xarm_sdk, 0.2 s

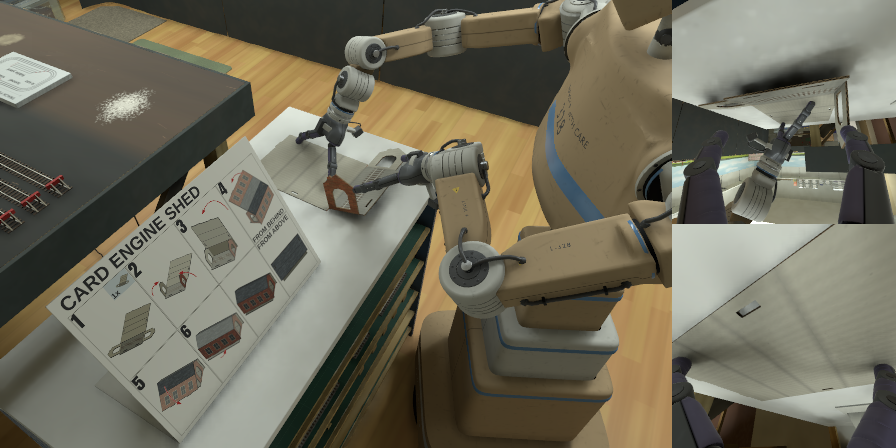R 587 -221 -2, 43 23 -87, -46 89 1, 126, tips 0 -102 126, 0 102 128. L 415 -106 90, 59 -55 -59, 68 73 0, 126, tips 0 75 146, 0 -74 147. Base. Camera 460 736 807, 5 -69 -72, -100 -6 0
right.set_servo_cartesian([586.7, -220.7, -1.8, 179.6, 29.4, -152.6])
right.set_gripper_position(850)
right.move_thumb(0.0, -101.8, 126.1)
right.move_index(0.0, 102.3, 128.5)
left.set_servo_cartesian([415.0, -106.0, 90.1, 179.9, 53.8, 137.0])
left.set_gripper_position(850)
left.move_thumb(0.0, 74.5, 146.2)
left.move_index(0.0, -74.1, 146.5)
base.move(0.0, 0.0, 0.0)

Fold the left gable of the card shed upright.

right.set_servo_cartesian([585.8, -221.3, -7.1, 179.3, 29.2, -152.8])
right.move_thumb(0.0, -99.2, 128.3)
right.move_index(0.0, 99.3, 130.9)
left.set_servo_cartesian([434.9, -116.5, 101.8, 179.9, 53.7, 136.4])
left.move_thumb(0.0, 74.4, 145.5)
base.move(0.0, -0.1, 0.0)
